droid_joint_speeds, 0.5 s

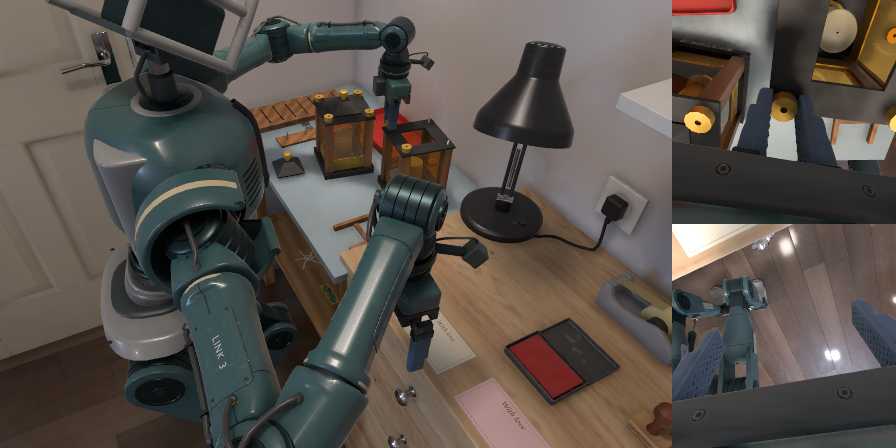R joints 113 91 -87 135 -72 109 -134, 269 -349 1033, 0 -1 -100, 0 -100 1, 110. L joints 84 46 -75 90 86 -102 37, 507 256 966, -1 0 -100, -9 -100 0, 21. Torso joints 360. Base. Camera 64 -730 1597, 22 71 -67, 95 -30 0

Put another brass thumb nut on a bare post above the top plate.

[0.00, 0.00, 0.00, 0.00, 0.00, 0.00, 0.00, 0.00, -0.01, 0.00, 0.00, 0.00, 0.00, 0.00, 0.00, 0.87, 0.000, 0.000, 0.000, 0.000]
